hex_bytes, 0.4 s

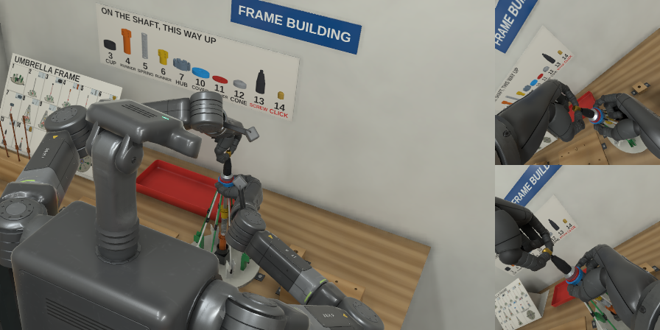R 13 966 1238, -61 26 75, 78 0 63, 22, tips 15 21 124, 15 72 125, 6 46 63, -10 43 56, -22 42 51. L 7 898 1245, -6 99 9, -44 6 -90, 1, tips 17 -35 106, 18 -58 107, 6 -45 63, -10 -43 56, -22 -42 50. Base. Camera 1247, 4 59 80, 100 -6 0

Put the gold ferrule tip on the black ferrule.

800800800800800800ECF8008008008008008008008008008008008008008008007FF7FF81683D7F37FAFFF800800800800800800800800800800800800800800800800800800
